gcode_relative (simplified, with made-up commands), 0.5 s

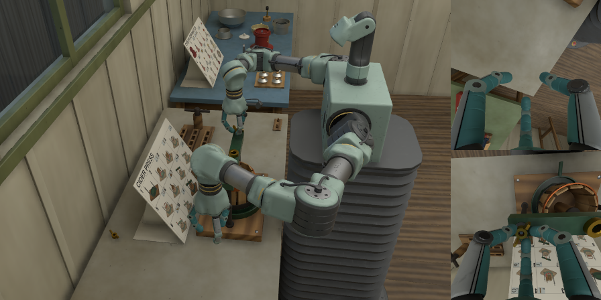R 410 -133 997, -3 -1 -100, 52 85 -2, 21, tips 0 -25 149, 15 7 146, -11 7 146. L 399 428 1046, 0 0 -100, -57 -82 0, 53, tips 0 35 147, 30 -18 146, -30 -17 147. Base. Camera 221 1233 1926, 13 -79 -60, -99 -15 -2

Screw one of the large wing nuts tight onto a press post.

T1 G91 G1 X-16.7 Y35.2 Z1.9 A0.2 B-1.1 C16.5 S62.3
T1 M100 (thumb) 0.0 -23.4 -1.2
T1 M100 (index) 14.6 9.7 -0.1
T1 M100 (middle) -19.6 10.8 1.2
T2 G91 G1 X0.2 Y0.9 Z-0.5 A0.0 B0.0 C0.0 S53.6
M100 (base) 0.1 0.2 0.1
